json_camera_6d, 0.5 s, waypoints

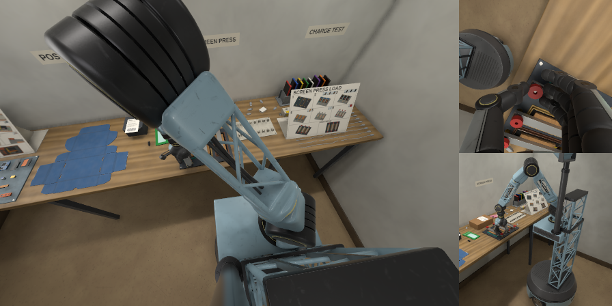R -240 44 852, -1 53 85, -60 -68 42, 26, tips 0 -24 175, 30 19 176, 0 26 179, -30 19 177. Base. Camera 805, 0 -53 -85
{"arm": {"position": [-0.240, 0.044, 0.852], "rotation": [-0.803, 0.500, -0.324, -0.595, -0.682, 0.424], "gripper": 0.026, "thumb": [0.000, -0.024, 0.175], "index": [0.030, 0.019, 0.176], "middle": [0.000, 0.026, 0.179], "ring": [-0.030, 0.019, 0.177]}, "base": [0.000, 0.000, 0.000]}

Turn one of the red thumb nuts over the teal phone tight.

{"arm": {"position": [-0.235, 0.040, 0.856], "rotation": [-0.916, -0.343, 0.207, 0.401, -0.777, 0.486], "gripper": 0.009, "thumb": [0.000, -0.016, 0.173], "index": [0.030, 0.018, 0.176], "middle": [0.000, 0.018, 0.176], "ring": [-0.030, 0.018, 0.177]}, "base": [0.000, 0.000, -0.002]}
